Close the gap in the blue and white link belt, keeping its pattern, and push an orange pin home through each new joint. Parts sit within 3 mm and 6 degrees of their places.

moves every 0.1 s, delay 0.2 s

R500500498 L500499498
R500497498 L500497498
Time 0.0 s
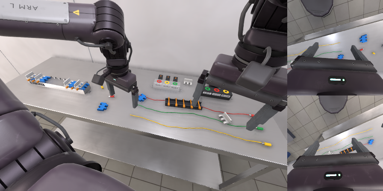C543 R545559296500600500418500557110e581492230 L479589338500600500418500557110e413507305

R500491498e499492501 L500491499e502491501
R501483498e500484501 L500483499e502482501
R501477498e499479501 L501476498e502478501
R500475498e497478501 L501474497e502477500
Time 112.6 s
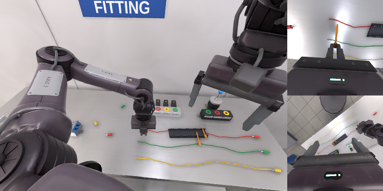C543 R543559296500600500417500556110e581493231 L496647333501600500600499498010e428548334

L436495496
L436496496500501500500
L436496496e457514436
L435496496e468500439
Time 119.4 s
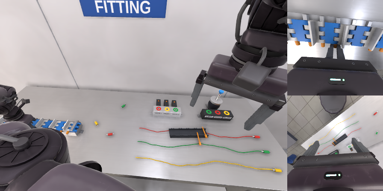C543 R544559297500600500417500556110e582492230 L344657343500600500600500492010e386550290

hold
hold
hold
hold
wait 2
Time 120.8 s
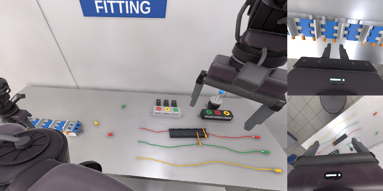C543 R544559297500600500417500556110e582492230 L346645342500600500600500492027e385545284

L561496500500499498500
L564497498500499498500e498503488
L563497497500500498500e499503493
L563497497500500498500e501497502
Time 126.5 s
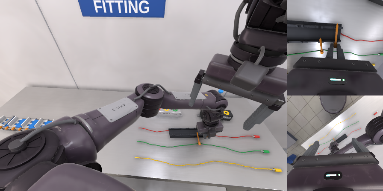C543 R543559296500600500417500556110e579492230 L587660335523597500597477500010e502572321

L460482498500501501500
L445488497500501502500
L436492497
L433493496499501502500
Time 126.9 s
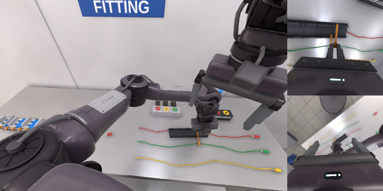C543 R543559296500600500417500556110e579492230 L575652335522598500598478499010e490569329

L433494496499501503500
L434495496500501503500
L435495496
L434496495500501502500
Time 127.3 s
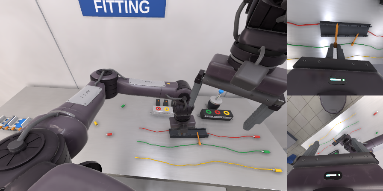C543 R543559296500600500417500556110e580492230 L546649334519598500598481499010e464569338

L434496495500501503500e443491492
L434496496e445487487
L435496496499500502500
L435496496499501503500
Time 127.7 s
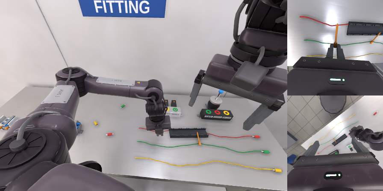C543 R543559296500600500417500556110e580492230 L517648332517599501599483497010e437566336

L436496496
L436497496500501502500
L435497496500501502500
L434496496500500503500
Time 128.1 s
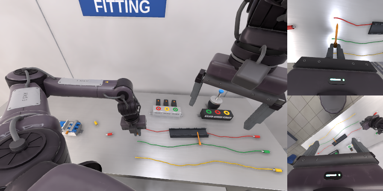C543 R543559296500600500417500556110e580492230 L489646331514599500599486496010e412560325

L435496496500500503500
L436497496
L435497496500501502500
L435496496501501502500e483482448
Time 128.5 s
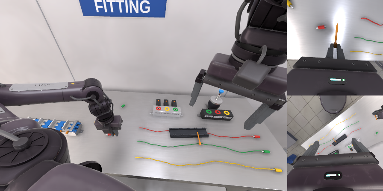C543 R544559297500600500417500556110e581492230 L460644330511599500599489495010e392552304

L435497496501501502500e488485451
L435498496500500502500e494486459
L435498496500500503500e497487465
L435497497500501503500e499488471
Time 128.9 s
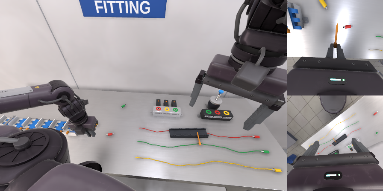C543 R544559297500600500417500556110e581492231 L431644329508600500599492494010e383544280

L435497496500501502500e501488477
L435498495500501502500e502490484
L436500496e502492492
L436503496500501502500e501495499
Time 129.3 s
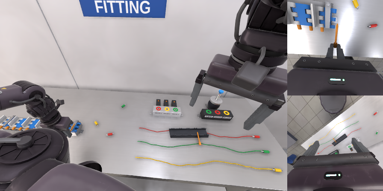C543 R544559297500600500417500556110e581492231 L402643328506600500600494494010e383538266

L436506496500501503500e500499505
L436509497
L440512497501501502500
L446514496
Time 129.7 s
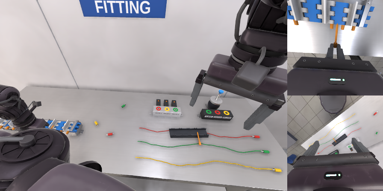C543 R544559297500600500417500556110e581492231 L373645327503600499600497492010e383536264

L462516497500500502500
L482519498500500502500
L496516499
L500509499
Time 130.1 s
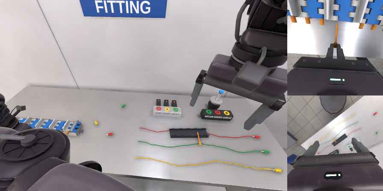C543 R544559297500600500417500556110e582492231 L353653326501600499600499491010e384538271

L501503498
L501501498
Le499505499
hold
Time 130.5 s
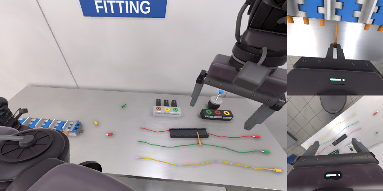C543 R544559297500600500417500556110e581492231 L353657326500600500600500491010e383541274

hold
hold
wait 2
L501498501
L500498503
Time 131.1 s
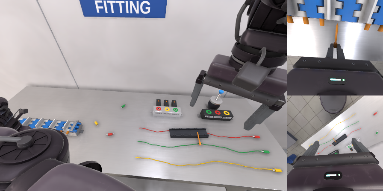C543 R544559297500600500417500556110e582493231 L353657326500600500600500491010e383542273

L500499504
L501499504
L501499504
L501499503
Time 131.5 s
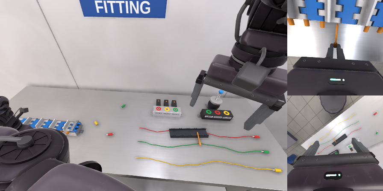C543 R544559297500600500417500556110e582493231 L353657328500600500600500491010e383542274

L501499503
L501499504
L501499504
L501499504
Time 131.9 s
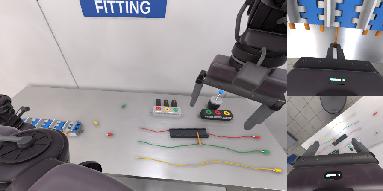C543 R544559297500600500417500556110e582493231 L353657330500600500600500491010e383543276

L501499504
L501499504
L501499504
L501499504
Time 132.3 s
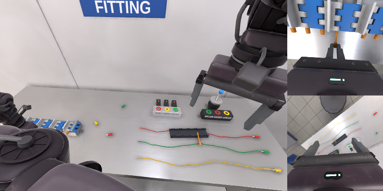C543 R544559297500600500417500556110e582493231 L353657332500600500600500491010e383543278

L501499504
L501498504
L501498504
L501499504
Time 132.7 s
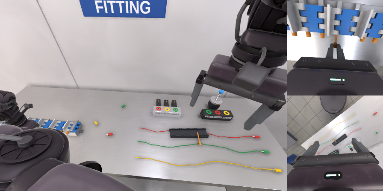C543 R544559297500600500417500556110e582493231 L353657334500600500600500491010e384544280

L501499504
L500499504
L500499504
L501499504
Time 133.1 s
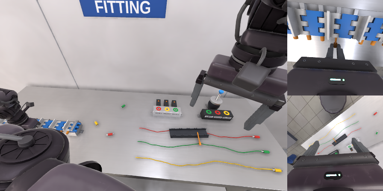C543 R544559297500600500417500556110e582493231 L354657337500600500600500491010e384544282

L501499504
L501499503
L501499503
L501499504
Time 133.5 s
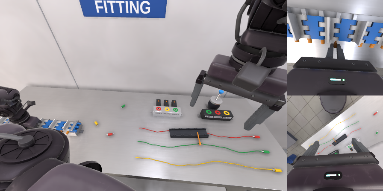C543 R544559297500600500417500556110e582493230 L354657339500600500600500491010e384545284

L501499504
L501499502
hold
hold
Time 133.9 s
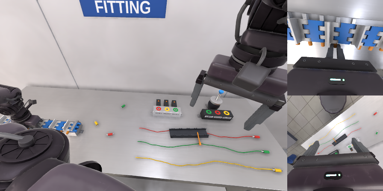C543 R544559297500600500417500556110e582493230 L354657342500600500600500491010e385545286

L500499500501500500511
hold
hold
hold
hold
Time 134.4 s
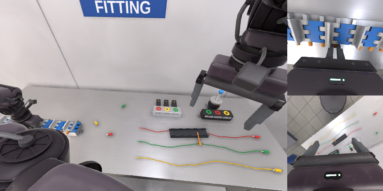C543 R544559297500600500417500556110e582493231 L354657342500600500600500491010e385546286

hold
hold
L501498498
R501498497 L501496498
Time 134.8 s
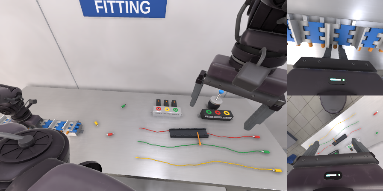C543 R544559297500600500417500556110e582493230 L354657342500600500600500491021e385546286

R504496494500499500500e495495493 L500489497
R508492490500498500500e494491485 L501481496500500500506
R512488485500498500500e495489479 L506473495
R515486482501498500500e495489476 L515471495
